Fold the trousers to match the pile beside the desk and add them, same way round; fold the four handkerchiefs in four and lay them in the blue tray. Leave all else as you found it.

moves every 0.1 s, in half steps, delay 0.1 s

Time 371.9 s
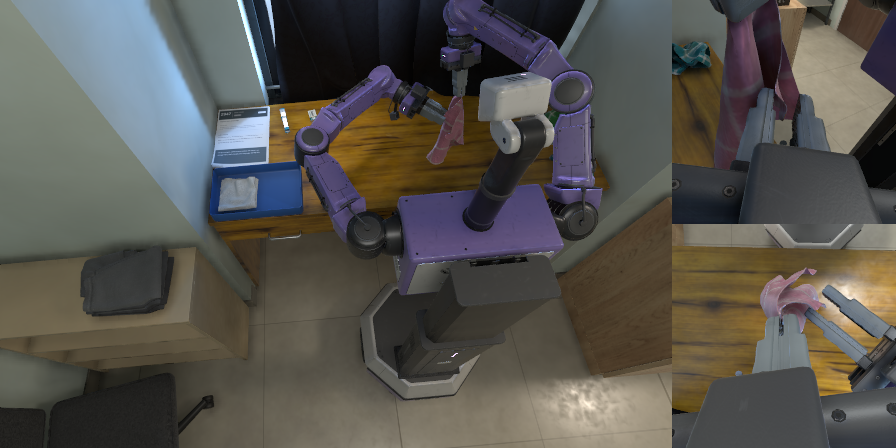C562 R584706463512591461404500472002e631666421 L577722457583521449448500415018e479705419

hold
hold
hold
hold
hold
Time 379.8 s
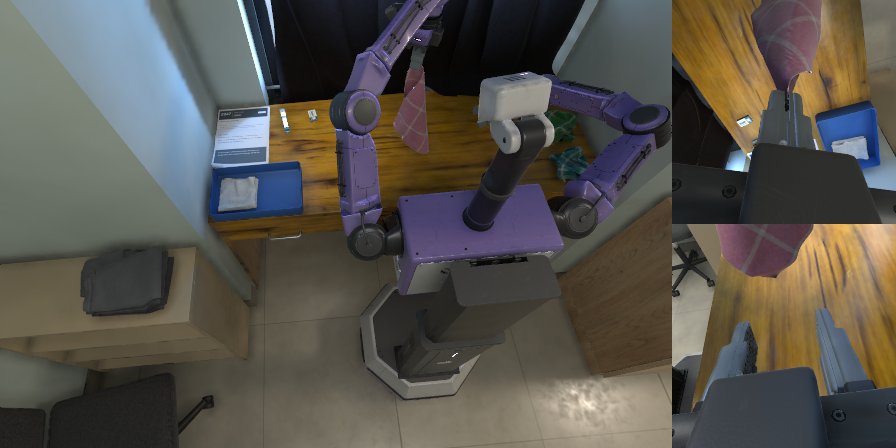C562 R609747478409541489488500599050e686689413 L551686470495600502456500410001e507659405

hold
hold
R500500500
hold
hold
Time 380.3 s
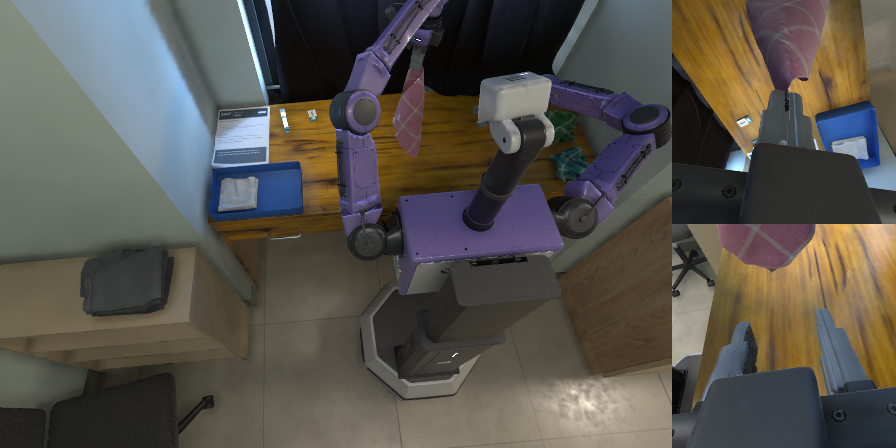C562 R609747478409541489488500599050e686689413 L551686470495600502456500410001e507659405

hold
hold
hold
hold
hold
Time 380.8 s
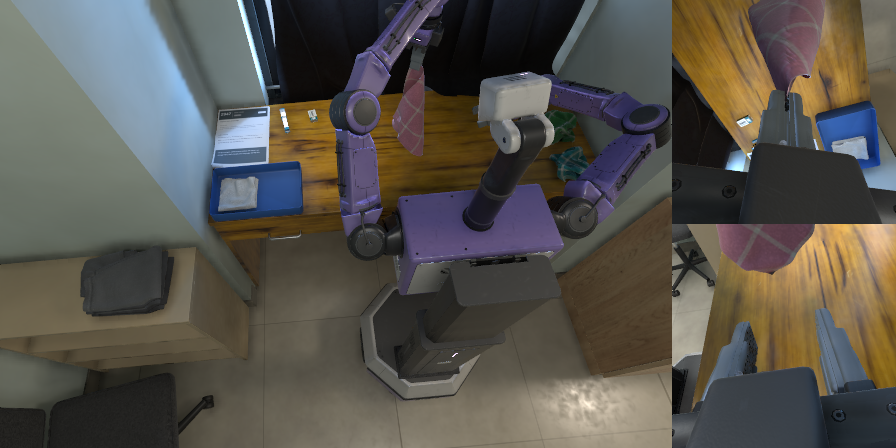C562 R609747479409541489488500599050e686689413 L551686470495600502456500410001e507659405

hold
hold
hold
hold
hold
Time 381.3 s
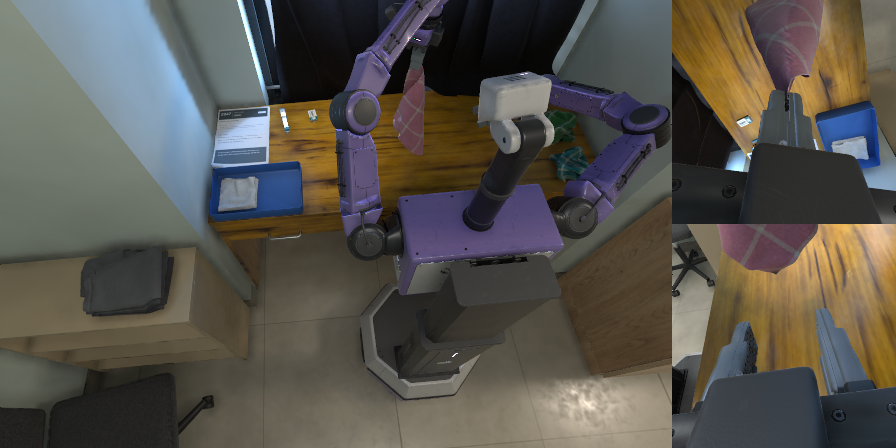C562 R609747479409541489488500599050e686689413 L551686470495600502456500410001e507659405

hold
hold
hold
hold
L498500499501484498500
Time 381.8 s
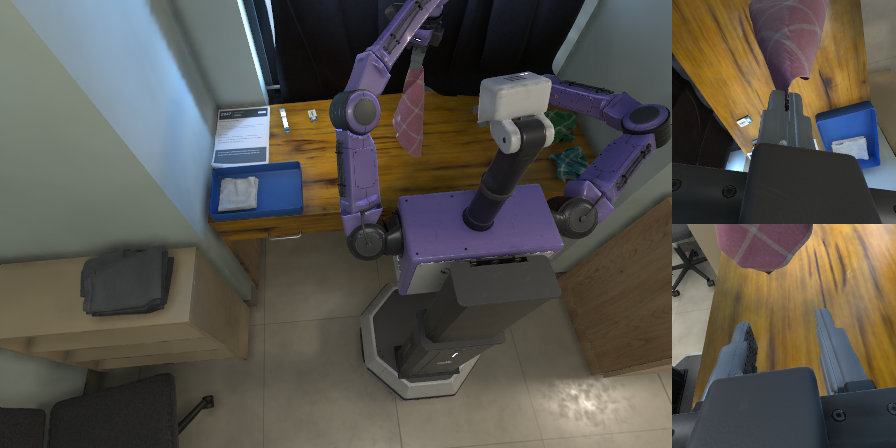C562 R609747479409541489488500599050e686689413 L551686470495600502456500410001e507659405

L497500501501470498500
L497500501501458498500
L497498501501456498500
L497498501501456498500
L497498501501456498500
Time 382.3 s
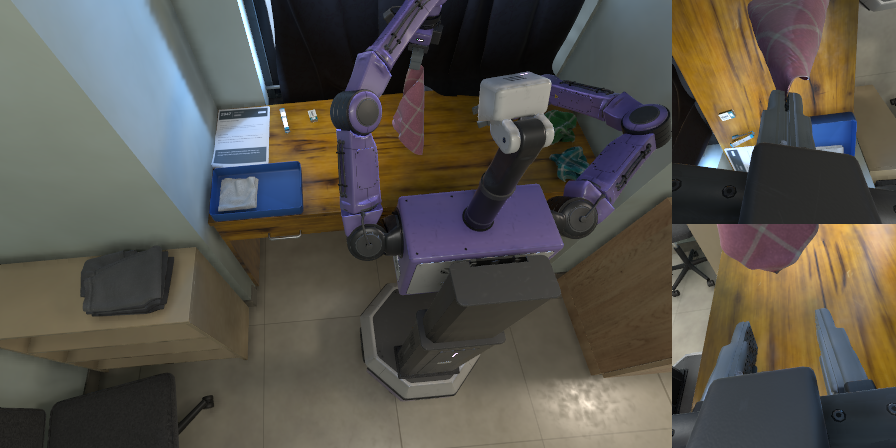C562 R609747479409541489488500599050e686689413 L550686470496600501475500403001e508658404

L496500501501456498500
L496500501501456498500
L496500501501456498500e501498496
L497498501501456498500
L497498501501456498500
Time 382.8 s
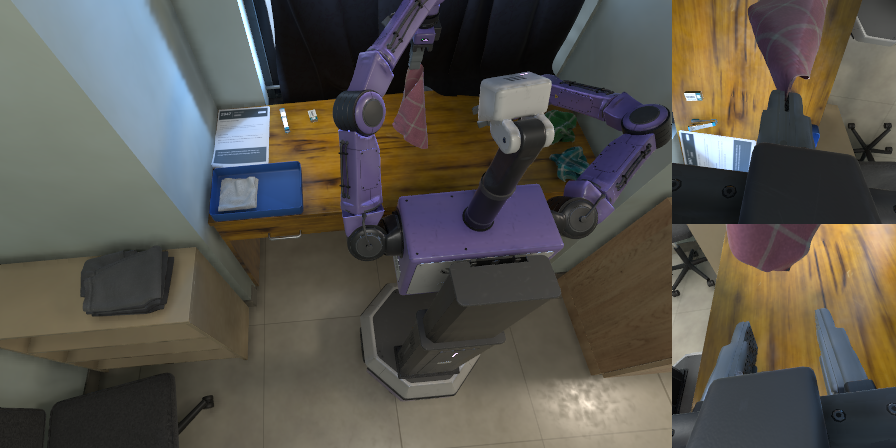C562 R609747478409541489488500599050e686689413 L550686471497600501508501400001e510656402

L497498501501456498500
L497500501501456496500
L497500501501454498500
L497500501499456496500
L497498501499456497500
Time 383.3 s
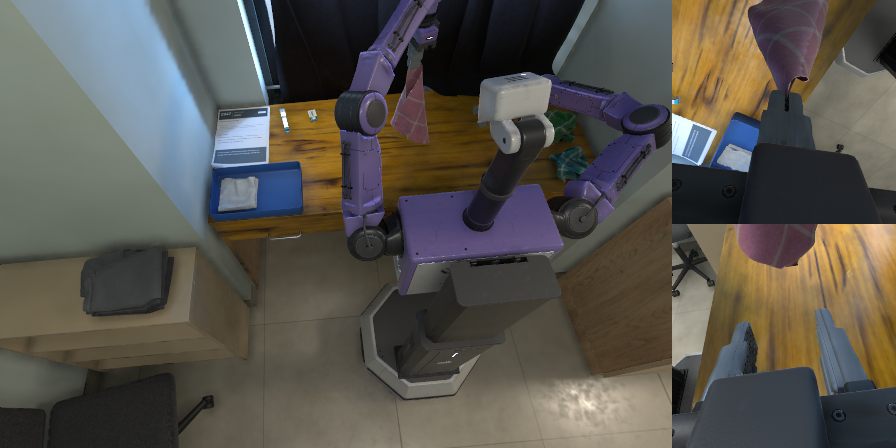C562 R609747478409541489488500599050e686689413 L549686471499600500543501410001e511655400

L495498503498456499500
L496500501497456501500
L496500501495456503500
L497500501495456503500
L497500503495456503500
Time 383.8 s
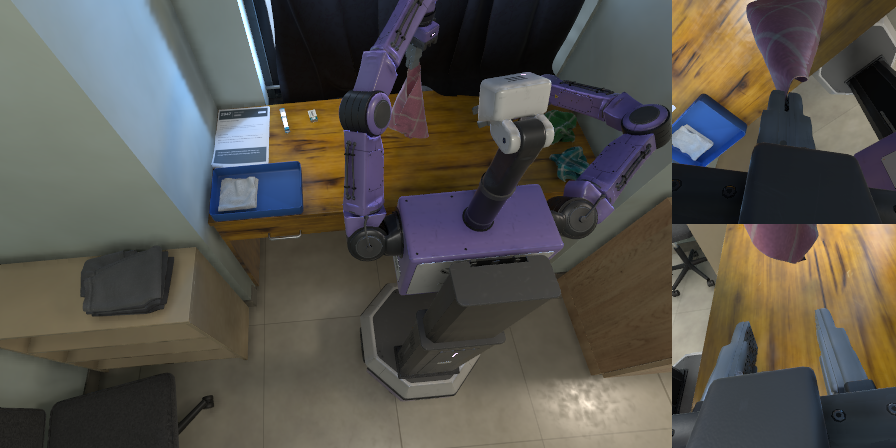C562 R609747478409541489488500599050e686689413 L548686471499600499567499426001e513655400

L497500501495456503500
L496500501495456503500
L496500501495456503500
L496500501495456503500
L496500501493456502500
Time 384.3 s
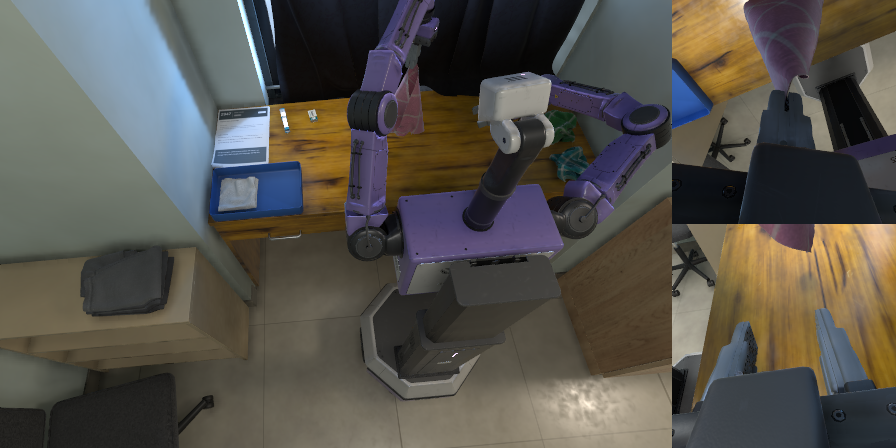C562 R609747478409541489488500599050e686689413 L548685472499600494589498455001e518656401

L497500501493456502500
L497500501495456503500
L497500501494456504500
L497500501495456503500
L497500501495456503500
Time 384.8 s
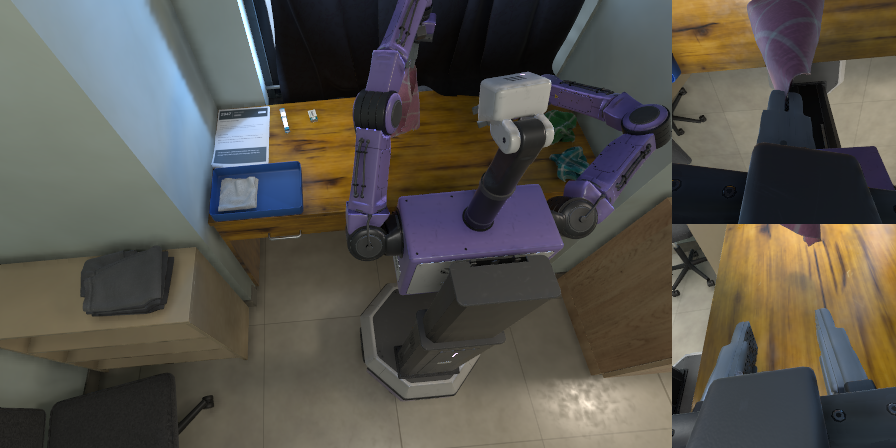C562 R609747479409541489488500599050e686689413 L547686472500599489599499486001e520658403

L497500501493456502500
L496500501490458499500
L496500499485460493500
L494502498484460491500
L494502498482460490500
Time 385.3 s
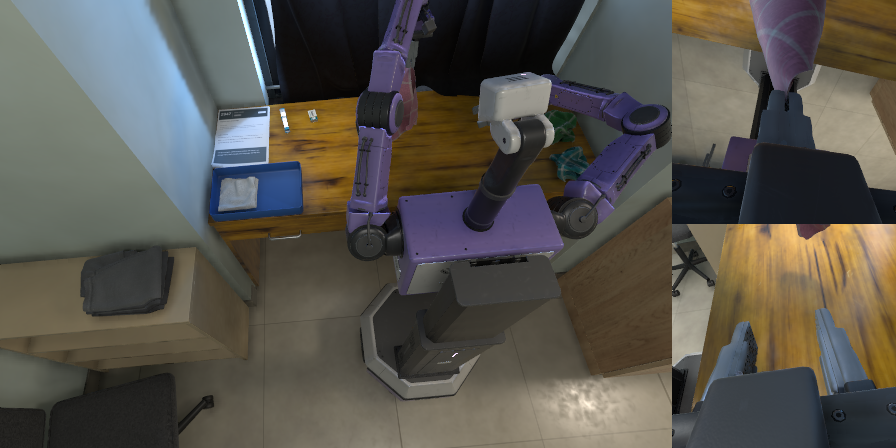C562 R609747478409541489488500599050e686689413 L546686472505598483599498517001e521661407

L494502498482460490500
L497500497483460488500
L498500499483460488500
L498500499482460490500
L496500499482460490500
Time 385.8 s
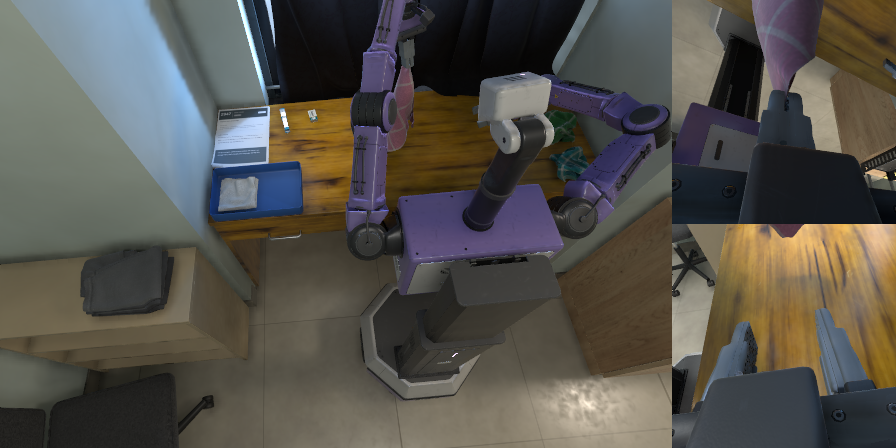C562 R609747479409541489488500599050e686689413 L546686472518595475590494543001e518664409

L496500499483460488500
L496500499483460488500
L497500501483460488500
L497500501483460488500
L497500503482460490500
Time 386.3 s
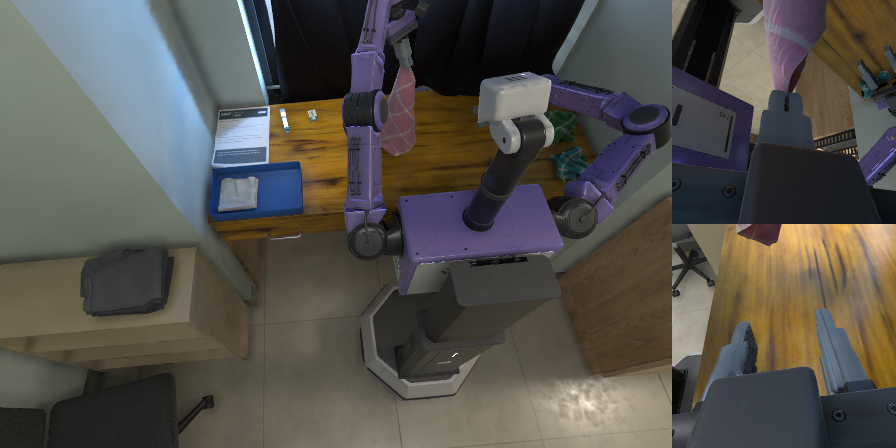C562 R609747478409541489488500599050e686689413 L545686472534589470573495568001e513664410

L497500501482460490500
L497498501484462491500
L497498501490474492500
hold
hold
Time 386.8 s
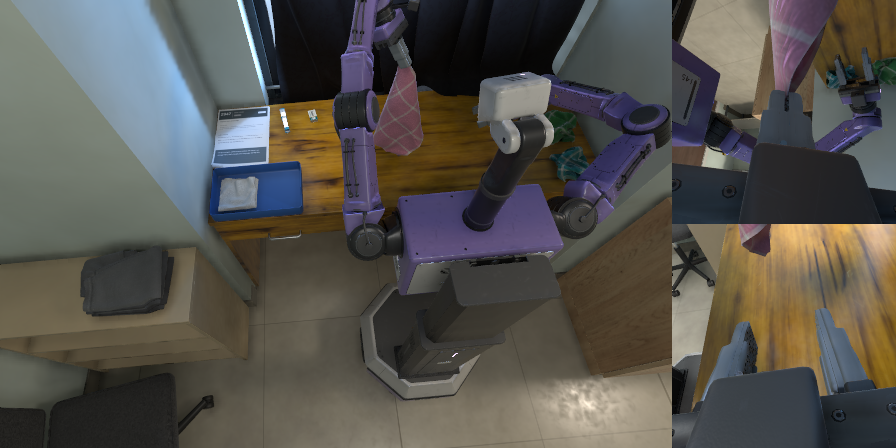C562 R609747478409541489488500599050e686689413 L544686472549582471551499586001e508661407

hold
hold
hold
hold
hold
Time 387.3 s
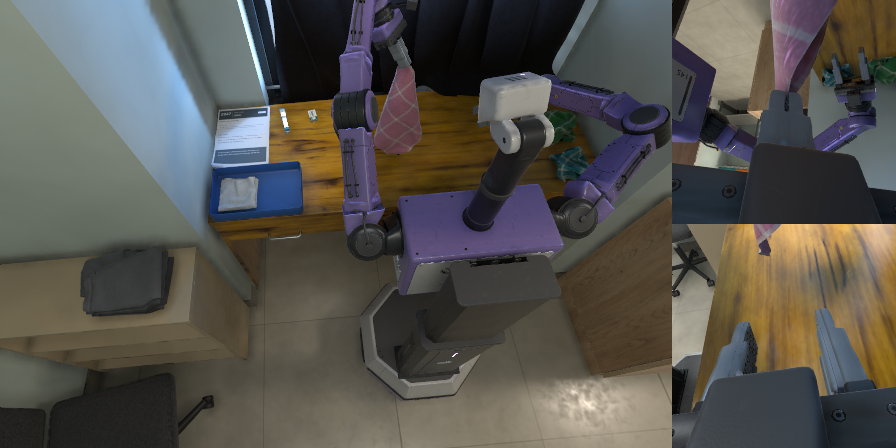C562 R609747478409541489488500599050e686689413 L544686472549582472550499586001e508661407

hold
hold
hold
hold
hold
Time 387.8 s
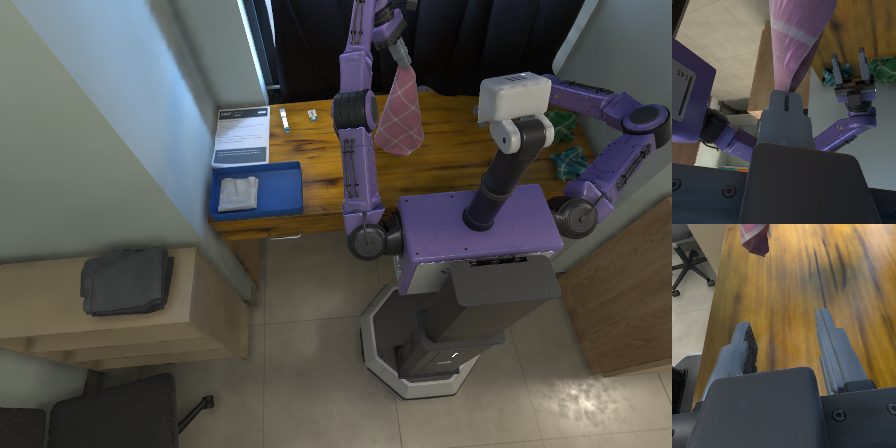C562 R609747479409541489488500599050e686689413 L545686472549582472551499586001e508661407

hold
hold
hold
hold
hold
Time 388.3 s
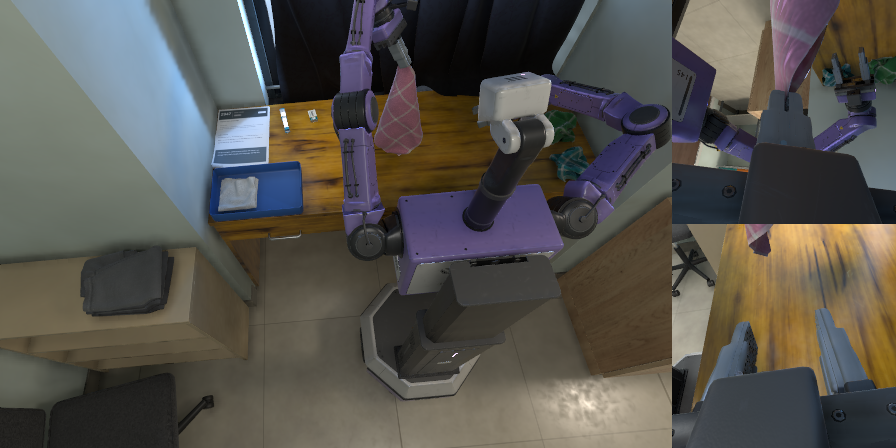C562 R609747479409541489488500599050e686689413 L545686472549582472551499586001e508661407

hold
hold
hold
hold
hold
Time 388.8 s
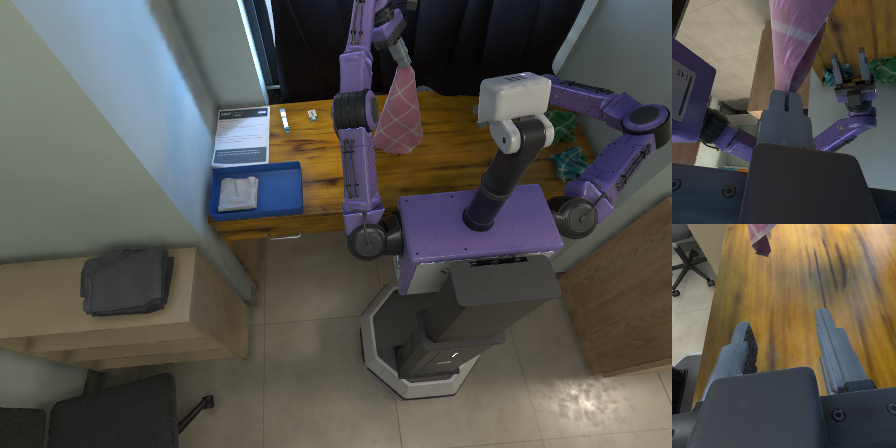C562 R609747479409541489488500599050e686689413 L545686472549582472551499586001e508661407

hold
hold
hold
hold
hold
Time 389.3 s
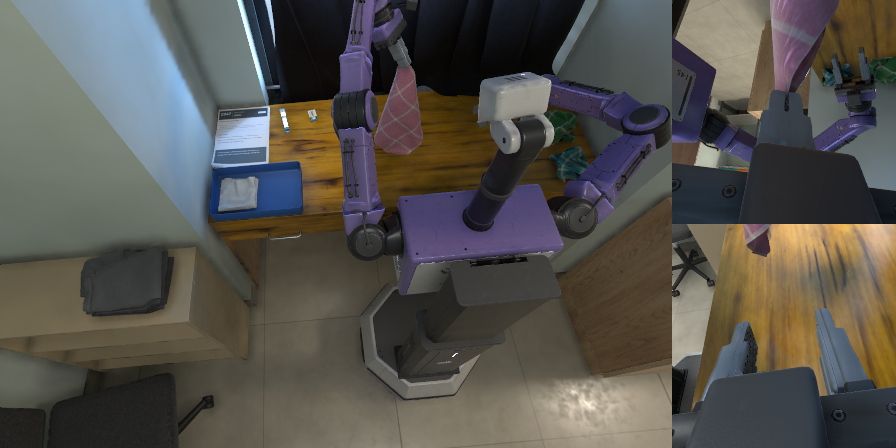C562 R609747479409541489488500599050e686689413 L544686472549582472551499586001e508661407

hold
hold
R463496509498498506472
R427494518497494514500
R397494525496492520500
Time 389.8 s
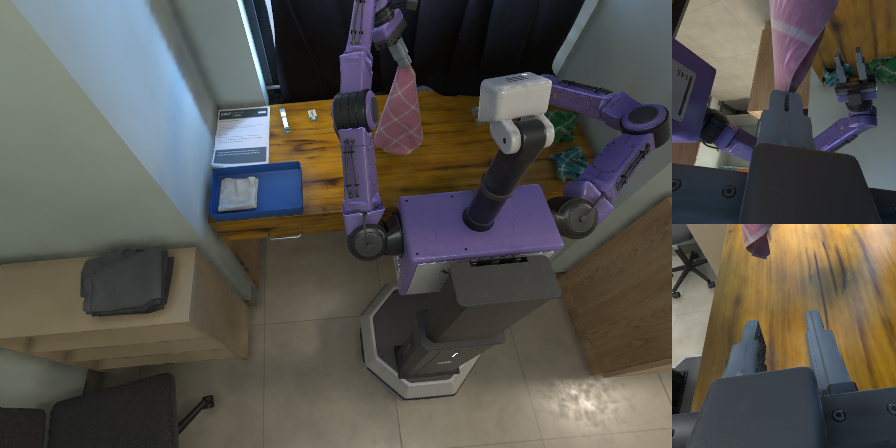C562 R606746479409539488487500599022e685690414 L545686472549582472551499586001e508661407

R388494526497492520500
R388492526497492520500
R390490527497492522500
R390490527497492522500
R390492527497492522500
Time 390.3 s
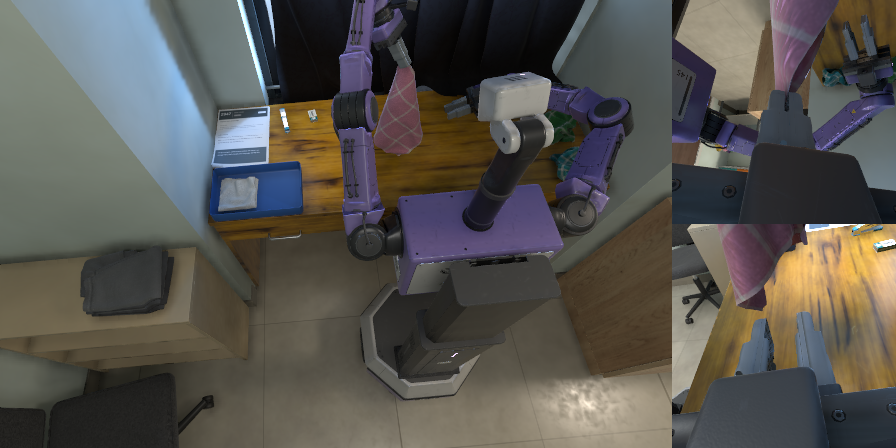C562 R583745485405525481480501598022e672696426 L545686472549582472551499586001e508661407

R389492529497492522500
R393492525496494520500
R407496513497496514500
R424498500
R438502490
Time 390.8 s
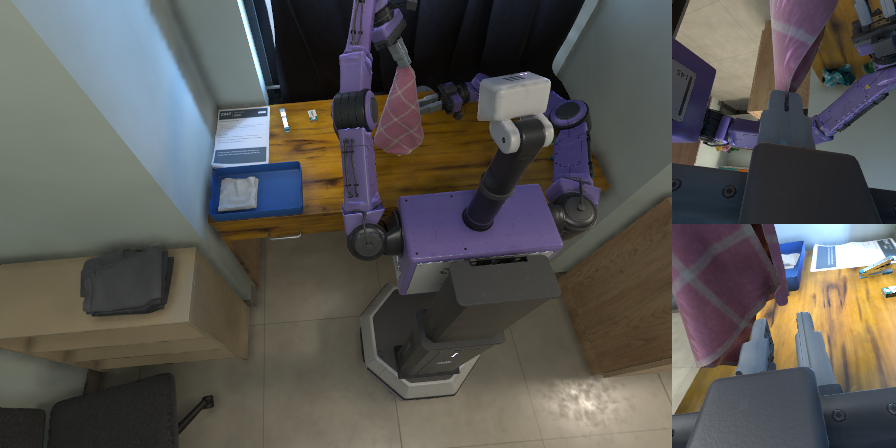C562 R561744489404512475475500597022e655706435 L544686472549582472551499586001e508661407

R444502486
R444504486
R447504487
R461502491
hold
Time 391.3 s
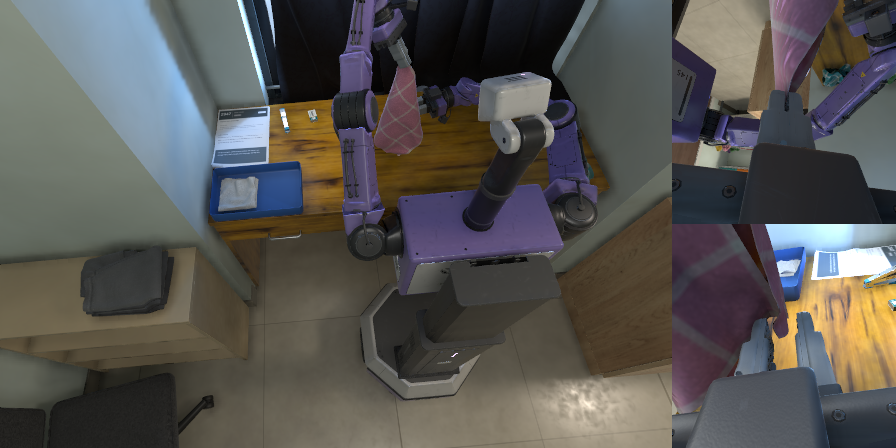C562 R549744486404511475475500597022e648707437 L544686472549582472551499586001e508661407

hold
hold
hold
hold
hold
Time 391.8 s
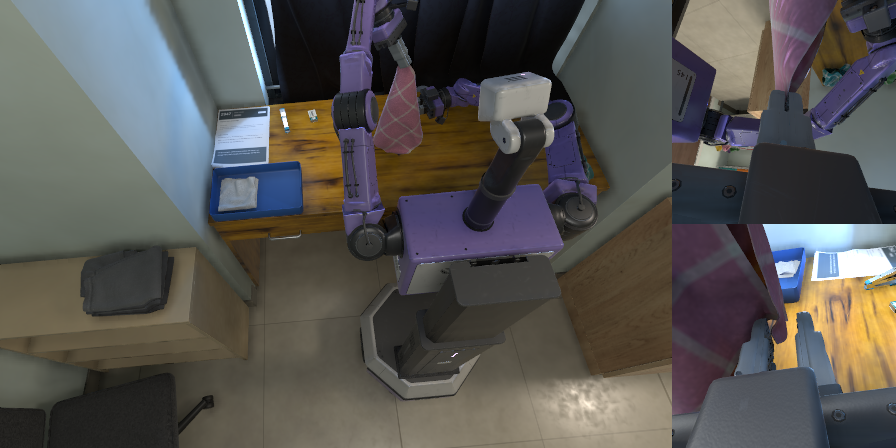C562 R547744486404511475475500597022e647707437 L545686472549582472551499586001e508661407

hold
hold
hold
hold
hold
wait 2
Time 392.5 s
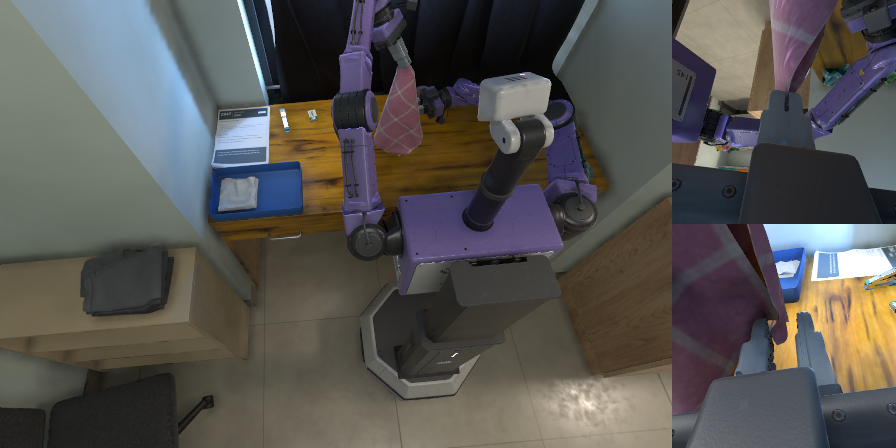C562 R547744486404511475475500597022e647707437 L544686472549582472551499586001e508661407

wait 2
R499500497499500502478
hold
R497500497
R497500497
hold
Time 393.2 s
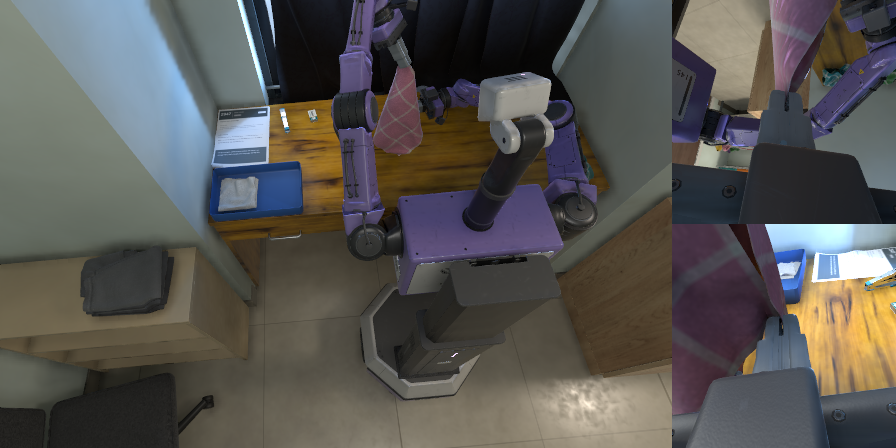C562 R547744486404510475475500597002e647708437 L544686472549582472551499586001e508661407

hold
hold
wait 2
R509498499501500492500 L494506498505514497500
R517496499502502482500 L488510498512528496500
R523494499504502474500 L484516499518538496500
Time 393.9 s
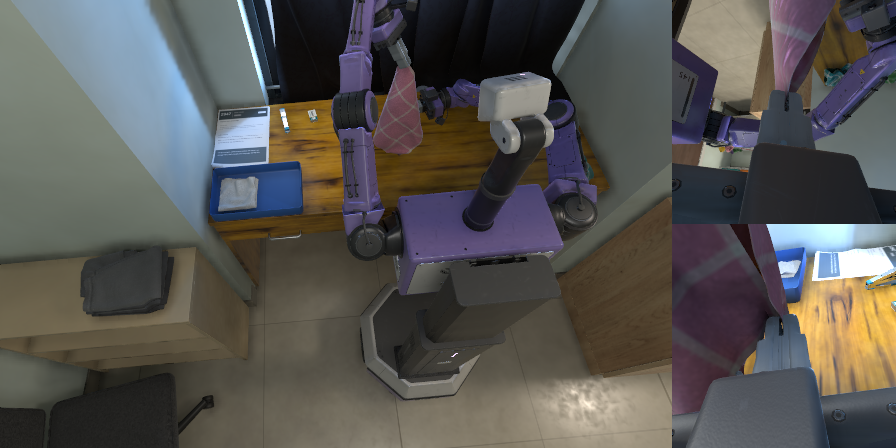C562 R548744485404512475475500597002e647707437 L544686472549582471554498584001e508662407

R524492497505502472500 L482516498520542496500
R526492498505502472500 L482516498520544496500
R526492498503502472500 L481516500520544496500
R526492498503502472500 L481518500520544496500
R528494499505502472500 L479518499520544496500
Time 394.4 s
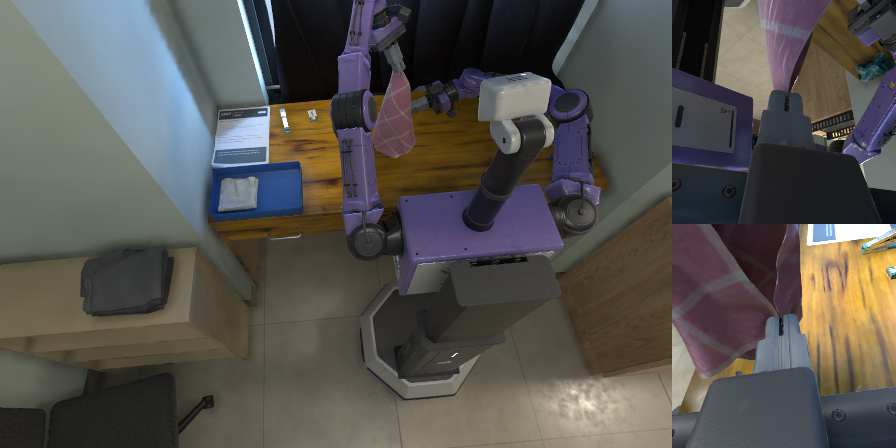C562 R553743485408532478477502597002e650696435 L540690472542585469577485562001e507663408

R528494497505502472500 L479518499521544494500
R530494497505502472500 L477516499521544494500
R530492497505502472500 L477518499520544496500
R530492497505502472500e488444479 L477518501520544496500
R530490497504502470500e485444476 L478522501520544496500
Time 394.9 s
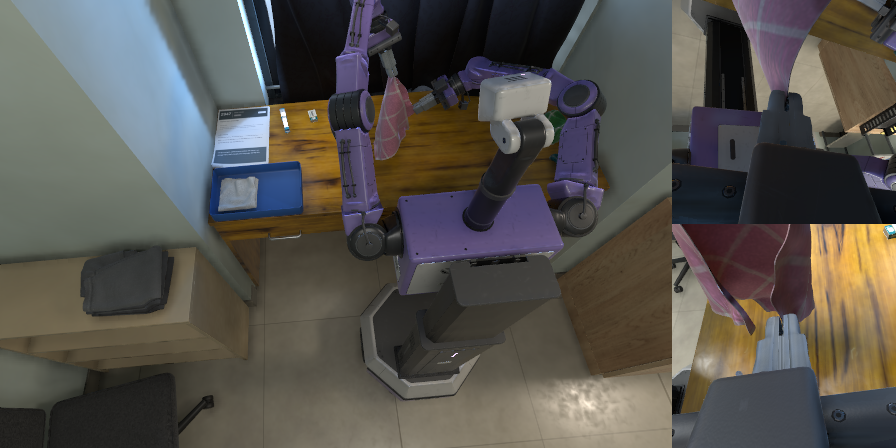C562 R559742485416551481479503598002e650685431 L536694472535589470592475531001e506662407

R528488497503504472500e482446477 L478522501520544496500
R528486497503504472500e485452476 L479524499520544496500
R530486497505502472500 L478524501521544494500
R531484496505502472500 L480524502521544494500
R530484497505502472500 L480526502521544494500
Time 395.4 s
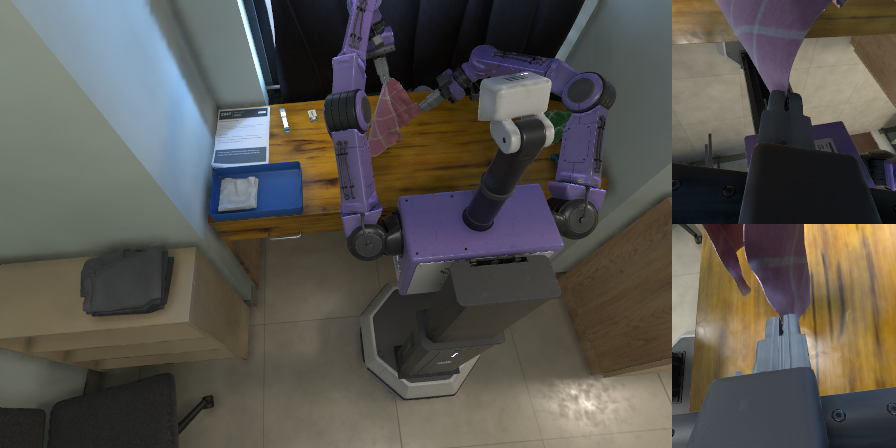C562 R566739484428568485482504598002e647674426 L531699472529592473595469497001e503660405

R528484497505502472500 L480526502520544496500
R527482496503502472500 L482528503520544496500
R527482494503502472500 L484530503520542496500
R527480494503502472500 L484530503521544494500
R525480496505502472500 L484528503521544494500
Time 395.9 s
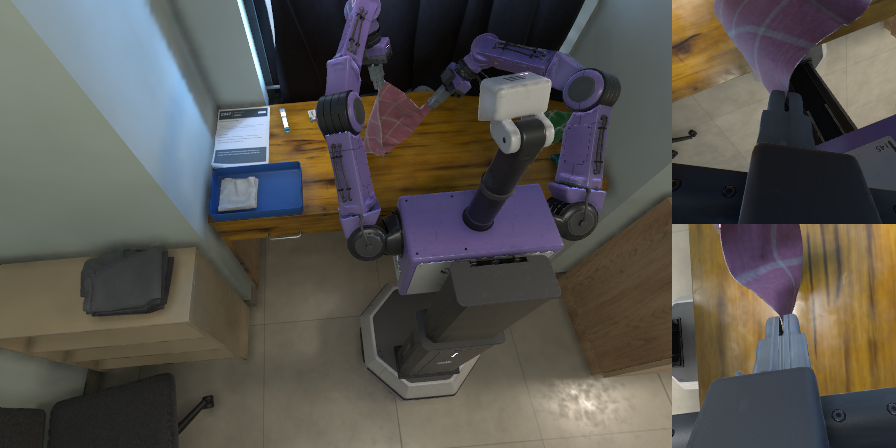C562 R572735484443582488485504599002e643666421 L527705473524595478587469462001e500658403

R525478496506502470500 L486528504521544494500
R523480495506504470500 L489530503520544496500
R521480494505504472500 L491530503520544496500
R521480494505502472500 L491530503520544496500
R518480496505502472500 L492528504521544494500
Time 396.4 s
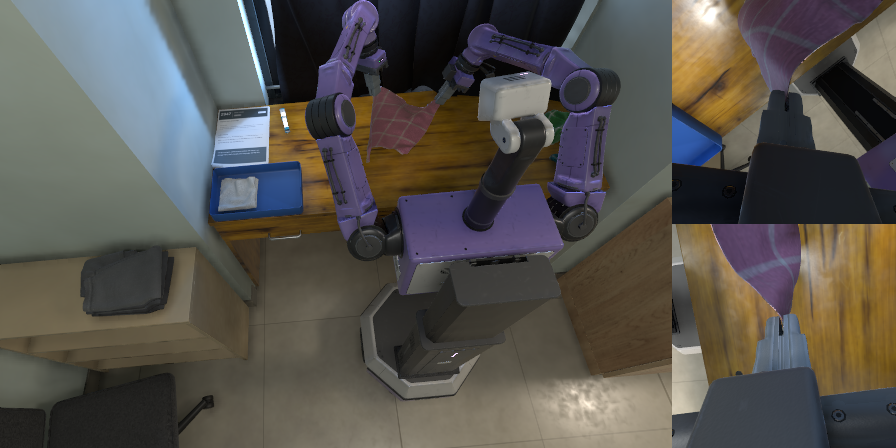C562 R577731482461592493488503599002e637660415 L524712474521597485569475432001e494658400

R518478496503502472500 L492528504521544494500
R518478496503504472500 L492528504521542494500
R518480496503504472500 L493528502521542494500e461512491
R518482496505502472500 L495526503521544494500e459514491
R518482496505502472500 L495526503520544496500e460516493
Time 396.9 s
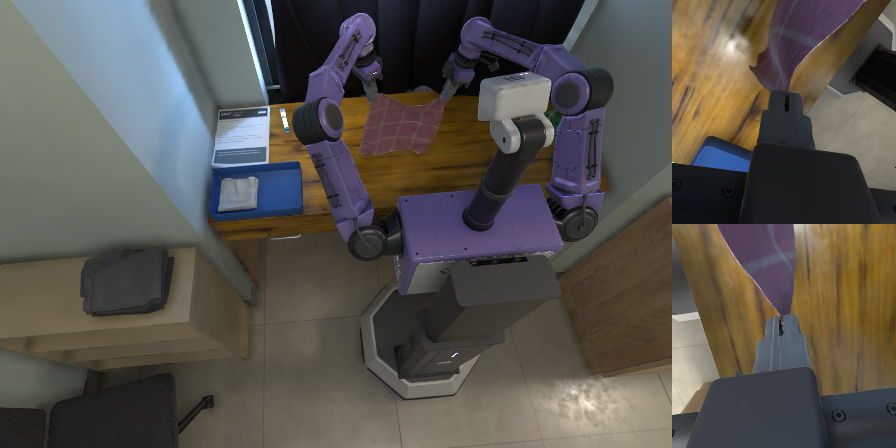C562 R581726482483598496490502599002e628656410 L523718474522597494540486409001e486660398

R518482496505502472500 L495526503520544496500
R518482496505504472500 L495526503520544496500
R516484495504504474500 L495524503520540496500
R512488496502502482500 L496516501514528496500
R507492498501500490500
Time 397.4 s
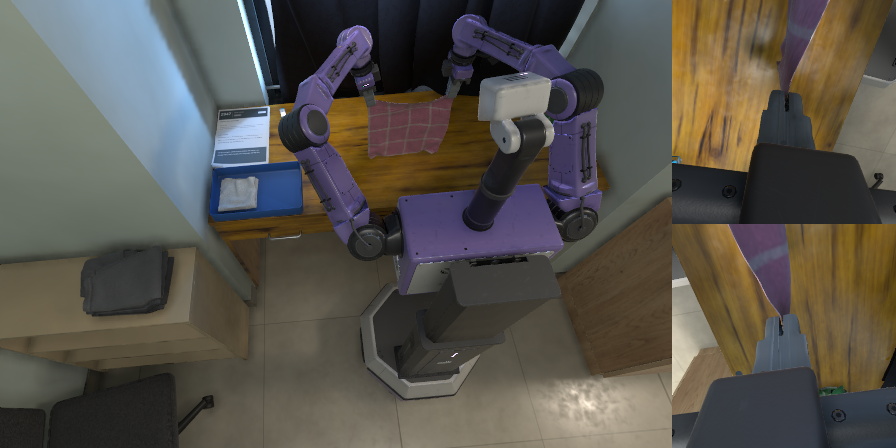C562 R585723481501600500492500600002e622654407 L522723475524597501512498401001e480663397

L500502500503506499500
R502500501
hold
hold
hold
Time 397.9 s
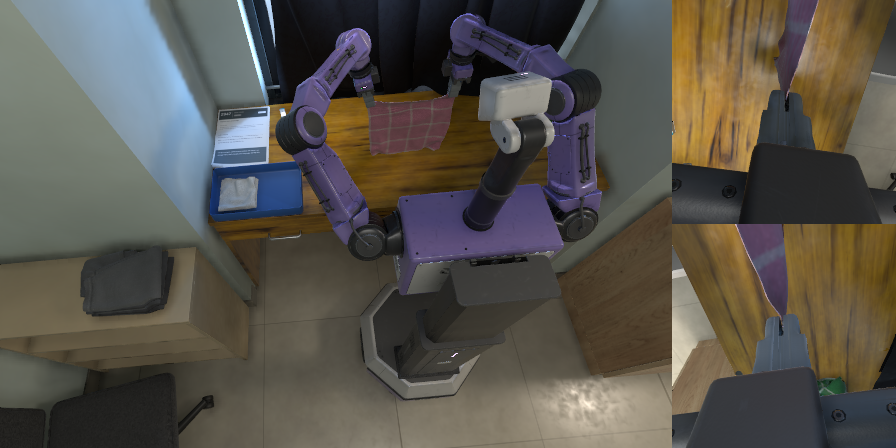C562 R585723481504600500492500600002e621654407 L522724475524597502508500400001e478663396

hold
R501500498
hold
hold
R498500499
hold
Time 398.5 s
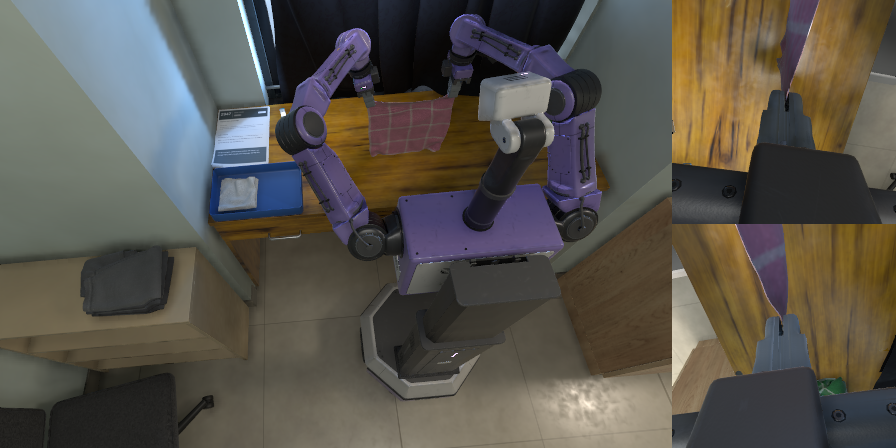C562 R585723480503600500492500600002e621654406 L522724475524597502508500400001e478663396

hold
hold
hold
hold
hold
R501508517 L499506516
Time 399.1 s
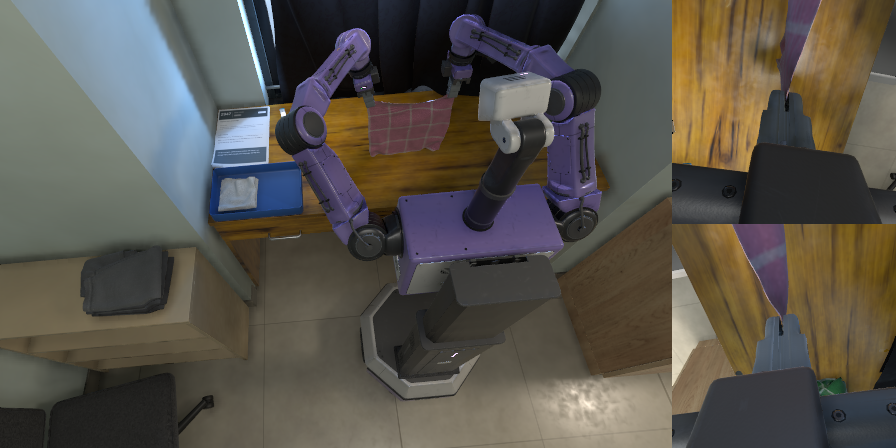C562 R585723480503600500492500600002e621654407 L522724475524597502508500400001e478663396

R501514534 L495512534
R501522547 L494518549
R499528548 L494522551502500501500
R501542522506502500500 L496538524508500501500
R502552488513502500500 L499552489514500503500
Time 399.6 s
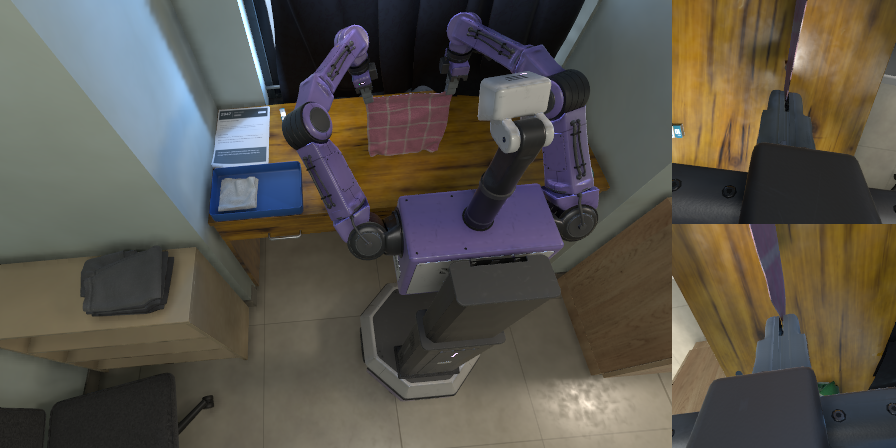C562 R585728488503600500492500600002e619660413 L521728483524597502508500400001e481667402

R503548459516502501500 L501550460516500501500
R503534446516500501500 L501534446516500501500
R504526442516500501500 L502526442515500501500
R506526443515500501500 L504526442515500501500
R508538437515500501500 L506538437515500501500
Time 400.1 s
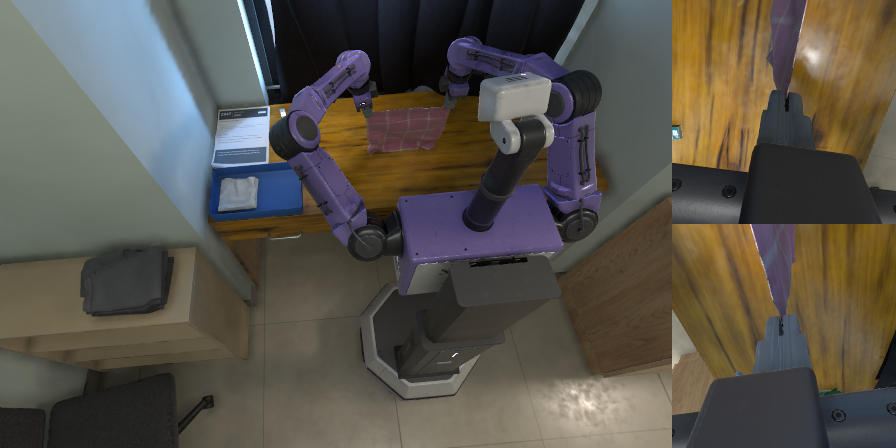C562 R586736478502599512492488599002e620651402 L521737473523596514508512401001e473664392

R506548430513500500500e506472449 L506548430514502503500
R506558424513500500500e509476454 L506556424512502502500
R506560424513500500500e511480461 L506560424512500502500e469500454
R506562424513500500500e504482461 L506562424513500500500e475498456
R506562424512500502500e501486466 L506562424513500500500e484494459
